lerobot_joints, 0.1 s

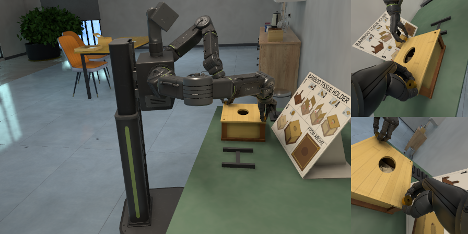R joints 116 70 -118 108 113 -51 -29, 486 -258 110, -1 -2 -100, 53 85 -2, 16, tips 13 27 104, 20 57 105, 5 55 105, -8 34 52, -17 33 47. L joints 127 21 -121 132 65 -41 79, 373 -28 111, -1 2 -100, -69 73 3, 16, tips 14 -25 104, 20 -54 105, 6 -55 105, -8 -34 48, -18 -34 44. Torso joints 595. Base. Camera 112 -1396 592, 1 93 -37, 100 -3 -6
{"right_j1.pos": 115.8, "right_j2.pos": 69.9, "right_j3.pos": -118.5, "right_j4.pos": 108.4, "right_j5.pos": 113.2, "right_j6.pos": -50.7, "right_j7.pos": -29.0, "right_grip.pos": 20, "right_thumb_x.pos": 12.6, "right_thumb_y.pos": 26.7, "right_thumb_z.pos": 104.0, "right_index_x.pos": 20.4, "right_index_y.pos": 56.6, "right_index_z.pos": 104.8, "right_middle_x.pos": 4.9, "right_middle_y.pos": 54.9, "right_middle_z.pos": 104.7, "right_ring_x.pos": -8.2, "right_ring_y.pos": 33.7, "right_ring_z.pos": 52.2, "right_little_x.pos": -17.1, "right_little_y.pos": 32.8, "right_little_z.pos": 47.2, "left_j1.pos": 127.0, "left_j2.pos": 21.4, "left_j3.pos": -120.9, "left_j4.pos": 132.5, "left_j5.pos": 65.3, "left_j6.pos": -40.9, "left_j7.pos": 78.6, "left_grip.pos": 20, "left_thumb_x.pos": 14.3, "left_thumb_y.pos": -25.4, "left_thumb_z.pos": 104.3, "left_index_x.pos": 20.3, "left_index_y.pos": -53.9, "left_index_z.pos": 105.1, "left_middle_x.pos": 5.9, "left_middle_y.pos": -54.8, "left_middle_z.pos": 105.5, "left_ring_x.pos": -8.2, "left_ring_y.pos": -33.6, "left_ring_z.pos": 48.5, "left_little_x.pos": -17.7, "left_little_y.pos": -33.7, "left_little_z.pos": 43.8, "t1.pos": 595.4, "forward.pos": 0.0, "left.pos": 0.0, "turn_left.pos": 0.0}

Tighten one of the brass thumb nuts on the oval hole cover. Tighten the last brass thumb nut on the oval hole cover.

{"right_j1.pos": 120.9, "right_j2.pos": 72.5, "right_j3.pos": -122.9, "right_j4.pos": 118.9, "right_j5.pos": 87.2, "right_j6.pos": -46.5, "right_j7.pos": 14.8, "right_grip.pos": 2, "right_thumb_x.pos": 14.5, "right_thumb_y.pos": 42.5, "right_thumb_z.pos": 99.1, "right_index_x.pos": 19.0, "right_index_y.pos": 48.0, "right_index_z.pos": 102.3, "right_middle_x.pos": 4.7, "right_middle_y.pos": 47.4, "right_middle_z.pos": 102.2, "right_ring_x.pos": -8.2, "right_ring_y.pos": 33.7, "right_ring_z.pos": 50.1, "right_little_x.pos": -16.9, "right_little_y.pos": 32.7, "right_little_z.pos": 45.7, "left_j1.pos": 128.7, "left_j2.pos": 23.8, "left_j3.pos": -126.8, "left_j4.pos": 126.9, "left_j5.pos": 90.7, "left_j6.pos": -21.6, "left_j7.pos": 29.0, "left_grip.pos": 2, "left_thumb_x.pos": 12.9, "left_thumb_y.pos": -40.5, "left_thumb_z.pos": 99.3, "left_index_x.pos": 18.9, "left_index_y.pos": -47.2, "left_index_z.pos": 103.0, "left_middle_x.pos": 5.1, "left_middle_y.pos": -43.6, "left_middle_z.pos": 101.0, "left_ring_x.pos": -8.8, "left_ring_y.pos": -34.1, "left_ring_z.pos": 48.4, "left_little_x.pos": -17.4, "left_little_y.pos": -33.8, "left_little_z.pos": 43.6, "t1.pos": 595.2, "forward.pos": 0.0, "left.pos": -0.1, "turn_left.pos": 0.0}
